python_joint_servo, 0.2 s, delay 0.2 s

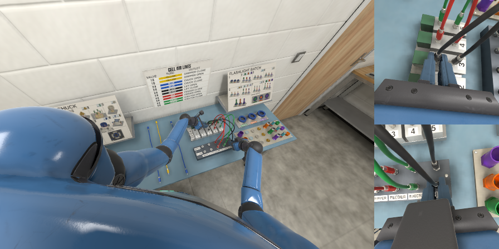R joints -1 10 83 26 -67 -48, 591 -114 930, 42 42 -81, 71 -71 0, 11. L joints 2 23 57 46 -55 110, 670 102 925, 48 -57 -66, -76 -64 0, 12. Torso joints 818. Base. Head 22 55. Camera 98 27 1733, 53 21 -82, 37 -93 0
right.servo_j([-0.022, 0.168, 1.455, 0.456, -1.171, -0.845])
right.gripper.move(0.011)
left.servo_j([0.029, 0.401, 1.002, 0.795, -0.965, 1.921])
left.gripper.move(0.012)
torso.move(0.818)
base.move(0.000, 0.000, 0.000)
head.move(0.383, 0.959)

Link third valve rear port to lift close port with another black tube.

right.servo_j([-0.018, 0.171, 1.447, 0.467, -1.172, -0.849])
right.gripper.move(0.023)
left.servo_j([0.032, 0.407, 0.986, 0.812, -0.964, 1.901])
left.gripper.move(0.026)
head.move(0.382, 0.959)
